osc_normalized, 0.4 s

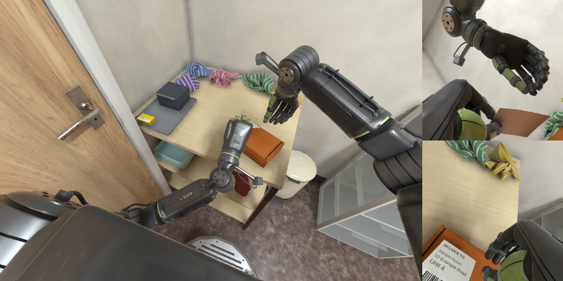R 555 -17 937, -24 23 -94, 86 -39 -31, 10, tips 15 35 124, 21 59 125, 4 59 125, -13 59 122, -27 62 109. L 514 60 932, 94 14 -32, -35 18 -92, 0, tips 15 -41 124, 17 -53 125, 6 -44 66, -10 -42 58, -21 -41 53. Base. Camera 94 26 1336, 59 22 -78, 35 -94 0

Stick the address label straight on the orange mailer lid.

[-0.001, -0.003, 0.001, 0.000, 0.000, 0.000, 0.79, 0.000, 0.000, 0.000, 0.000, 0.000, 0.000, 0.000, 0.000, 0.000, 0.000, 0.000, 0.000, 0.000, 0.000, 0.000, -0.087, -0.240, -0.082, 0.000, 0.000, 0.000, 0.99, 0.000, 0.001, 0.000, 0.001, -0.004, 0.002, 0.000, 0.000, 0.000, 0.000, 0.000, 0.000, -0.003, -0.007, -0.008, 0.000, 0.000, 0.000]
